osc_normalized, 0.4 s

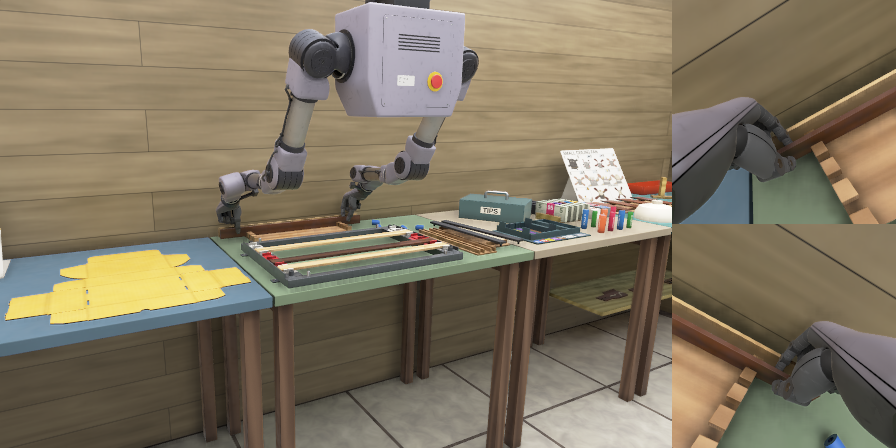R 626 -199 37, 9 18 -98, 100 1 9, 3, tips 15 33 124, 22 59 125, 5 43 74, -11 40 66, -27 38 59. L 621 263 37, 8 -17 -98, -100 0 -8, 4, tips 15 -33 124, 22 -60 126, 5 -43 74, -11 -40 66, -27 -38 59. Base. Camera -1124 770 462, 86 -45 -22, -46 -89 0

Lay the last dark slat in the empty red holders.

[0.000, 0.000, 0.000, 0.000, 0.000, 0.000, 1.00, 0.000, 0.034, 0.000, -0.003, -0.032, 0.001, 0.000, 0.000, 0.000, 0.000, 0.000, 0.000, 0.000, 0.000, 0.000, 0.000, 0.000, 0.000, 0.000, 0.000, 0.000, 1.00, 0.001, -0.034, 0.000, -0.006, 0.040, -0.001, 0.000, 0.000, 0.000, 0.000, 0.000, 0.000, 0.000, 0.000, 0.000, 0.000, 0.000, 0.000]
